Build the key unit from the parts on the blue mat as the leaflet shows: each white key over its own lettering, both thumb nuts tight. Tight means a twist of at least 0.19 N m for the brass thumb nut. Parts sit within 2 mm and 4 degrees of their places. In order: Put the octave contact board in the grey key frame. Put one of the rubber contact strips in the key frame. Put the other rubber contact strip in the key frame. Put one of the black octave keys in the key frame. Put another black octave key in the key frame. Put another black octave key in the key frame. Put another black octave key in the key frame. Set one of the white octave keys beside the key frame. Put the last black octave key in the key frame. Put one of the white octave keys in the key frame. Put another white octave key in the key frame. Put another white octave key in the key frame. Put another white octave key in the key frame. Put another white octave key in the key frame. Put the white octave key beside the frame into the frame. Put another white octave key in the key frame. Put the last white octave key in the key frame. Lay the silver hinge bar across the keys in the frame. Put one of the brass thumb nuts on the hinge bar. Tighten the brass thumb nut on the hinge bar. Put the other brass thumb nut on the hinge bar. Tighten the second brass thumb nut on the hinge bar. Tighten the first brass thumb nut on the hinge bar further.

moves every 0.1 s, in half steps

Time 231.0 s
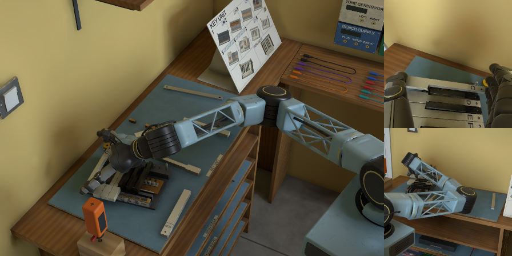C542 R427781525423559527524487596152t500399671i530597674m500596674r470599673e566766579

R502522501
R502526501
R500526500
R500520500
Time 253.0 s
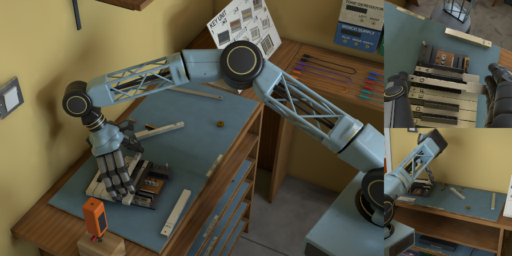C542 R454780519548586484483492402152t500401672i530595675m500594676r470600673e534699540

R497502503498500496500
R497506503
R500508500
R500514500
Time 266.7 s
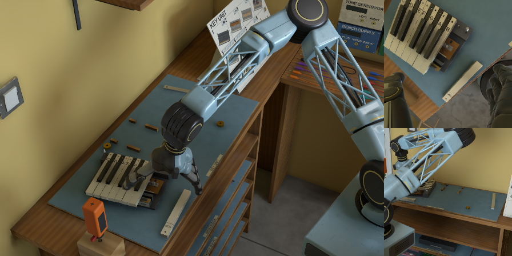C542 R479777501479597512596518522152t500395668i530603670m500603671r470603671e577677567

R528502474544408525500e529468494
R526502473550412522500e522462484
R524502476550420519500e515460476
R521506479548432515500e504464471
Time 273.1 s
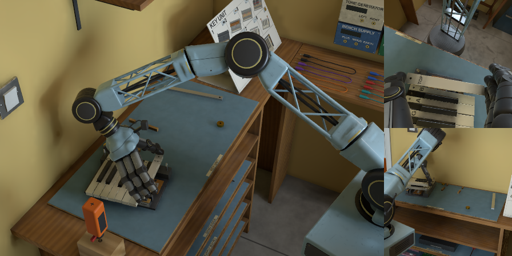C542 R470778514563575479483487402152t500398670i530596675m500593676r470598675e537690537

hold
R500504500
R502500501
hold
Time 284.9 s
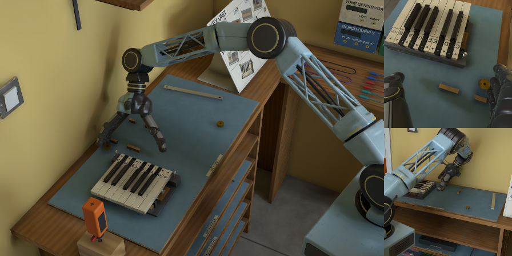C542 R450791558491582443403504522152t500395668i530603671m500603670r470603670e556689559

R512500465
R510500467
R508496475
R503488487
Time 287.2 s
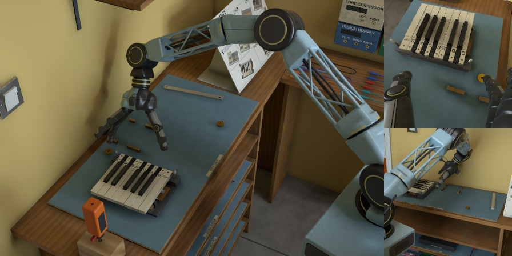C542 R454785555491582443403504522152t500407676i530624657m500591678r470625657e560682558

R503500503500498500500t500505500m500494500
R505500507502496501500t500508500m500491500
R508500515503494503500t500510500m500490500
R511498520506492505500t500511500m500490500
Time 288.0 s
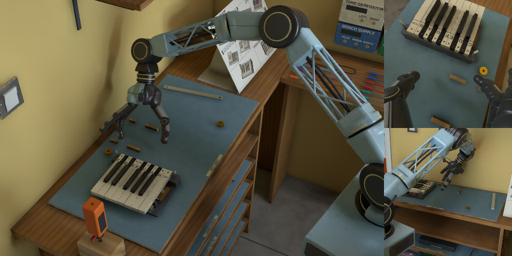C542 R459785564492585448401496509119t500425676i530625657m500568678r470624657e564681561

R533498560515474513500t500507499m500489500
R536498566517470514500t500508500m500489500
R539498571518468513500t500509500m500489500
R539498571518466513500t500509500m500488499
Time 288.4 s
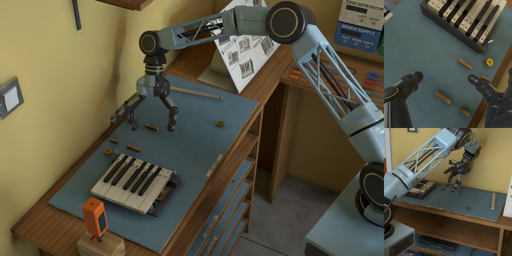C542 R466784577493589456402486489097t500433676i530625657m500554678r470624657e569680563

R539500574519466511500t500509500m500488494
R539500574519466511500t500509500m500488489
R539498571518466510500t500509500m500489485
R539498571518466510500t500510500m500490488
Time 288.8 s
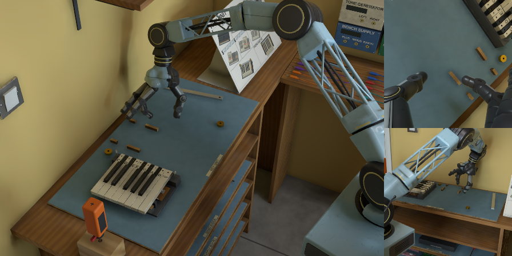C542 R474784592495594465409481464071t500443676i530625657m500538667r470624657e574679566

R538498572519466509500t500509498m500491493
R539498571518464507500t500510493m500490497
R539498571518464507500t500511488m500494499
R541500572516464506500t500511484m500496499
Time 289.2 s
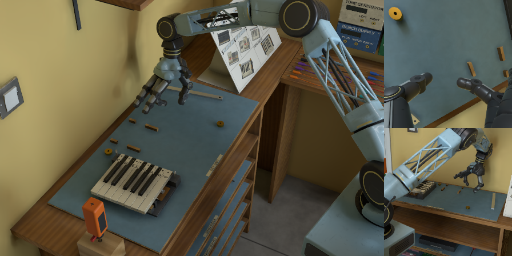C542 R482784606496597476422482440047t500456670i530625657m500527660r470624657e579678569

R539498571517464504500t500510488m500498500
R538498570519464503500t500509493
R538498572519464503500t500508498
R539498571517466502500t500506500
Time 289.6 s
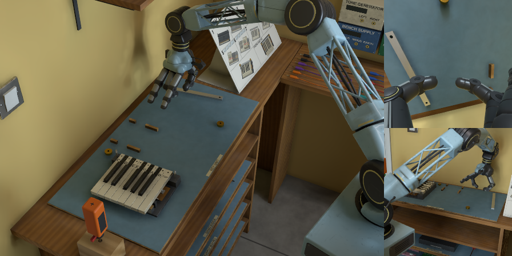C542 R490784621498599486441488420034t500468657i530625657m500525660r470624657e584678571

R536500566514468502500t500495503i500499501m500498499r500499501e524506515
R531500559513470501500t500503501i500500501m500499500r500501500e522506514
R528502550513474501500t500503500m500501500
R523506544511478499500m500501501
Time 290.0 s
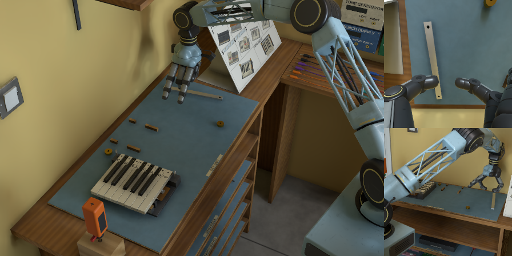C542 R497784633499600495459495409031t500470659i530625657m500524660r470625656e588679574

R519520533508482499500m500501500
R515536529507486498500
R510540519506490500500
R506532511
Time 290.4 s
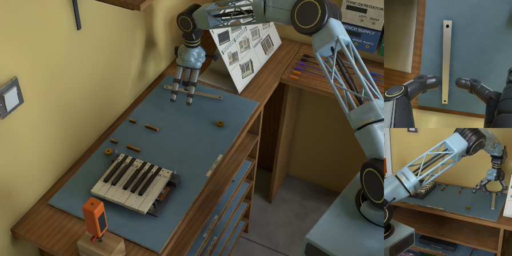C542 R500789639500600499468499405029t500472658i530624657m500525660r470625656e588682576

R505516504
R503506503
hold
hold
R500504500
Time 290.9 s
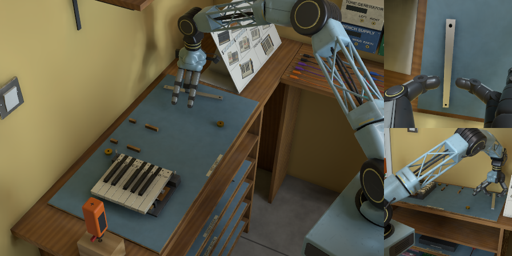C542 R500792640500600500469500405029t500472658i530624657m500525660r470625656e589683576

R500510500
R502520501
R502526501
R502530501
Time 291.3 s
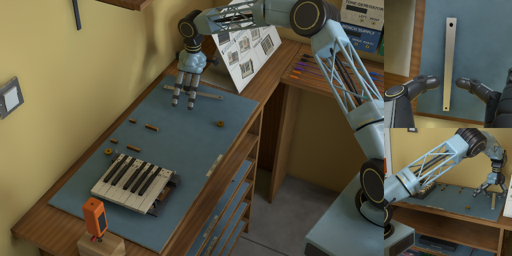C542 R501796640500600500469500405029t500472658i530624657m500525660r470625656e588684577

R500530500
R500522500
R500514500
R500506500
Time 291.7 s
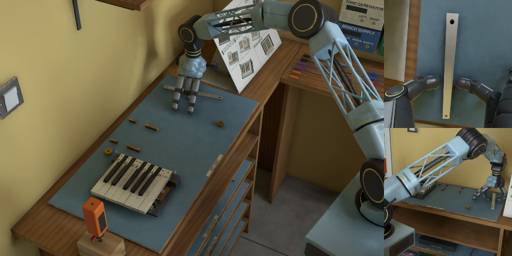C542 R501800640500600500469500405029t500472658i530624657m500525660r470625656e588686578

hold
hold
R498502499
hold
R500504500
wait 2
Rt500503500m500497501
Rt500504500m500496501
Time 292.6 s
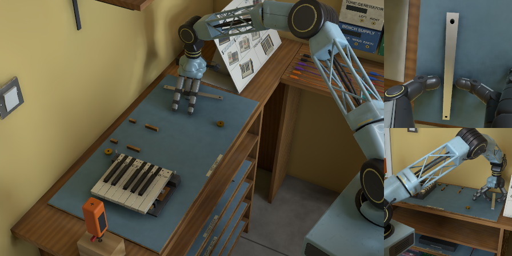C542 R501801640500600500469500405028t500473658i530624657m500525660r470625656e588686578

Rm500495500
Rt500504500m500495500
Rm500495500
Rt500503500m500495500
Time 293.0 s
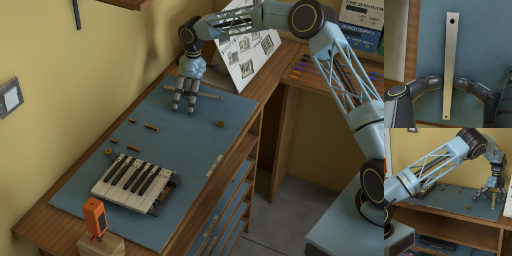C542 R501801640500600500469500405020t500477658i530624657m500520660r470625656e588686578

Rt500503500m500495500
R500504500498500499500t500504500m500501500
Rt500504500m500501500
Rt500504500
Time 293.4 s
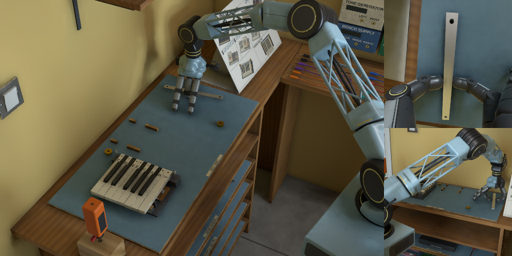C542 R501801640500600500469500405016t500479658i530624657m500519660r470625656e587687578

Rt500504500
Rt500504500
R498504496t500500499m500498499r500499501
Rt500501498i500497503m500495498r500496503
Rt500503498i500493506m500492497r500493506
Rt500504498i500493506r500493506
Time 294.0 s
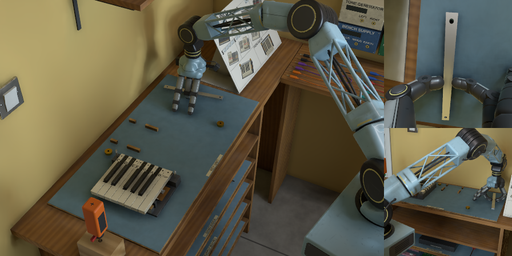C542 R501801640500600500469500405013t500480657i530622659m500517659r470622659e587687578

Ri500492506r500492506
Ri500492506m500496499r500492506
Rt500503499i500492506m500498499r500492506
Ri500492506r500492506
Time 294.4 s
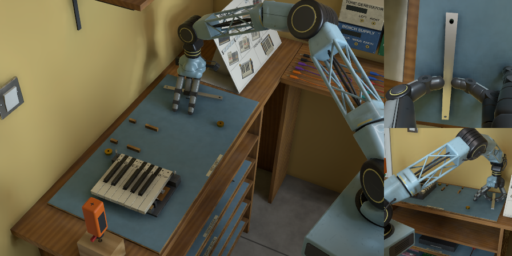C542 R500801640500600499470499405012t500481657i530617663m500516659r470617663e587687578

hold
R502504501
R502494501t500503499i500496503m500497499
R500480500
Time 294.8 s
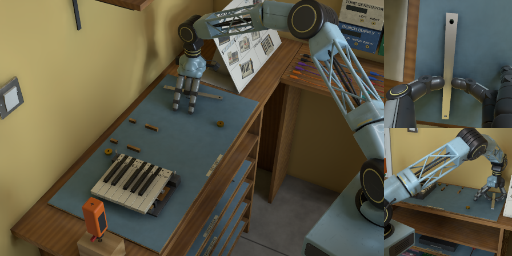C542 R500800640500600498470498405011t500482657i530614666m500516659r470614666e588687578

R498456493504508498500
R493432481503518500500t500503499i500498501m500496498r500497502
R487416463503532500500t500504499i500497502m500495498r500496502
R482420447500546500500i500495503m500494497r500495503e497440458
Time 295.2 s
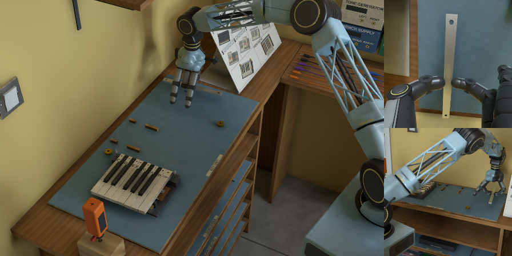C542 R499789637500600500458500409011t500482658i530611668m500516659r470609669e588679573

R475438428500562500500t500505498i500493504m500493497r500494504e488440453
R471460417498574499500r500492504
R468478409498580499500i500493504r500494503
R468492406500580500500i500493503r500496502
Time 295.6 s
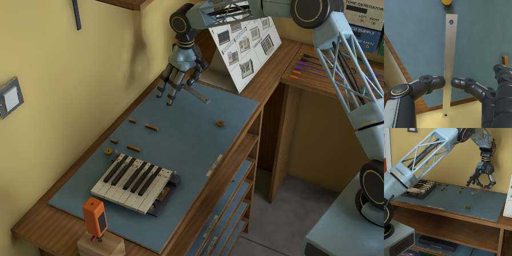C542 R494779621500600500421500439010t500482658i530604672m500516660r470600674e584667563

R469498407500580500500i500494503m500492497r500495502
R469498407499582502500i500495502
R468498409499582502500i500496502
R468498409500582500500
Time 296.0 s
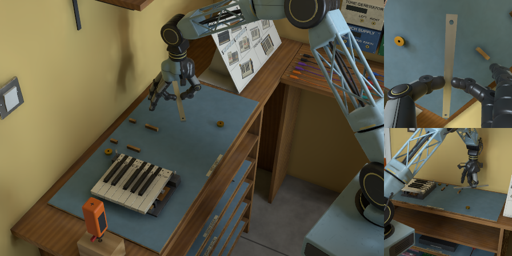C542 R487779603500600501400500491010t500482658i530597675m500516660r470595676e577658550

R468498406500582500500
R468498406500582500500
R469498407499582502500
R468498409499582502500
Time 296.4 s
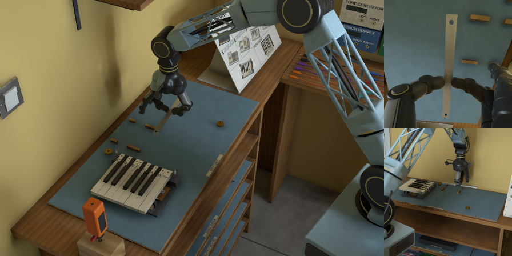C542 R481779584500600501412500547010t500482658i530595676m500516660r470595676e570652537

R469500407499582502500e470482440
R468498406500582500500e472484438
R469500407500580500500
R467498407499580502500
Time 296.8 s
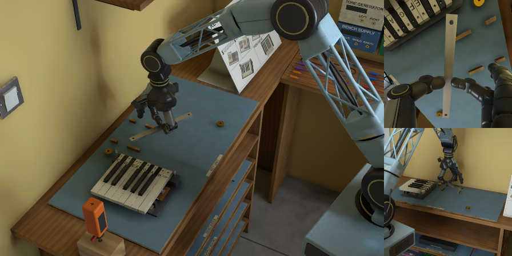C542 R474779566500600501451499587010t500482658i530595676m500516660r470595676e564649524

R468500406499582502500
R468498409500582500500
R468498409500580500500
R471502417500574500500
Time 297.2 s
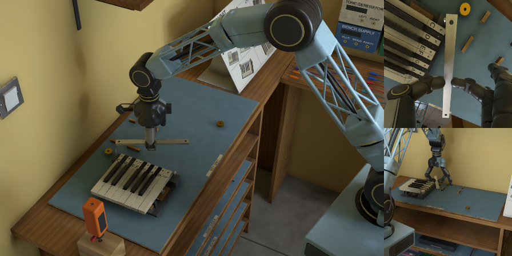C542 R467779547500600501506499600010t500482658i530595676m500516660r470595676e558647510

R477508429499562502500
R482514447500546500500
R489514467500528500500
R493510483500516500500
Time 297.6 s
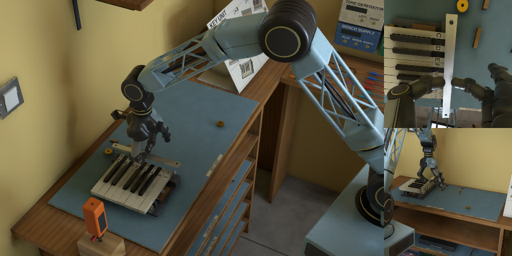C542 R463781536500600501540499592010t500482658i530595676m500516660r470595676e554648501

R498506493
hold
R500500500
hold
R500498500500502500500
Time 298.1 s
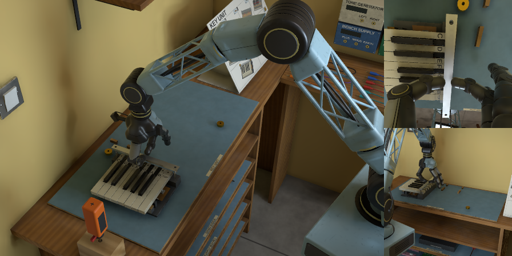C542 R463782535500600501542499591010t500482658i530595676m500516660r470595676e553648501

R498496499502502501500
R497494497504500501500
R497498497
R498504499
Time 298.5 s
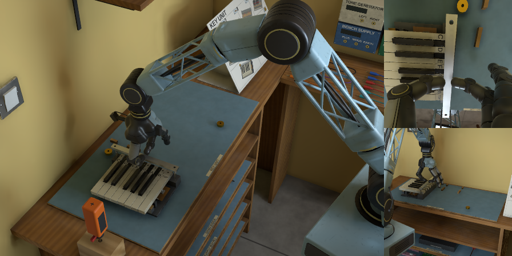C542 R462781534500600502543498590010t500482658i530595676m500516660r470595676e553648499

R500512500
R502516501
R501520498
R500522500
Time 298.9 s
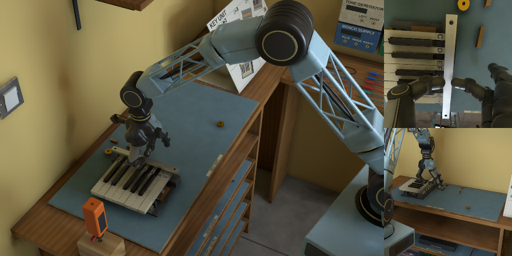C542 R462784535500600503543498590010t500482658i530595676m500516660r470595676e552649500

R500522500
R500520500
R500506500
hold
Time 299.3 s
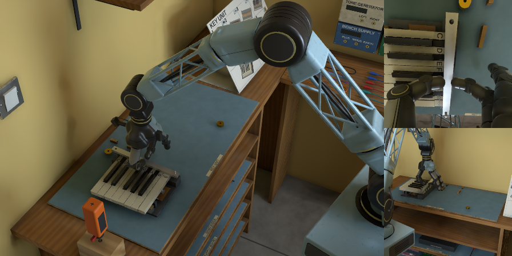C542 R463786534500600503543498590011t500482658i530595676m500516660r470595676e551650500

hold
R499504502500502500500
R499500502
R500500503
R500502503500502500500
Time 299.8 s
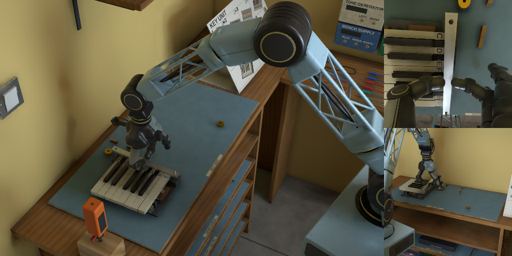C542 R463786534500600503544498590010t500482658i530595676m500516660r470595676e551650500

R500504503
R500504500
R500502500
R500502500
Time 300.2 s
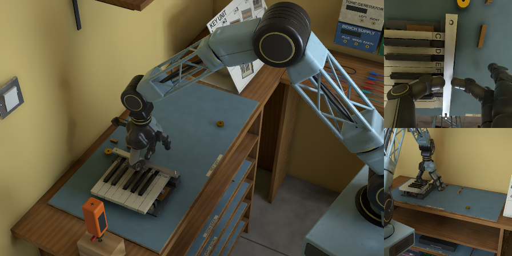C542 R463787535500600503544498590010t500482658i530595676m500516660r470595676e551650500

R500502500
hold
hold
R500502500
R500504500
